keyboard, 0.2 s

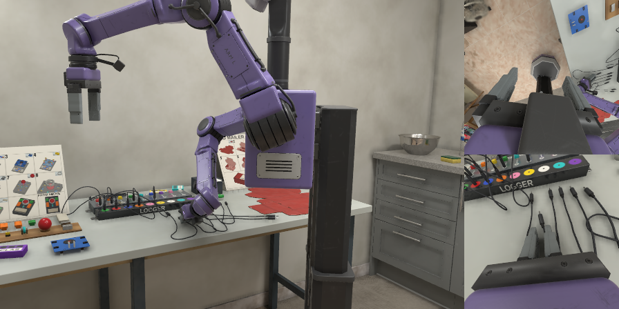R -169 483 1471, -44 53 73, 86 0 51, 16. L -372 75 1035, 0 100 0, 8 0 100, 94. Base. Camera 503, 0 16 99, 100 -1 0

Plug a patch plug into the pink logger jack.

R> s1 z8
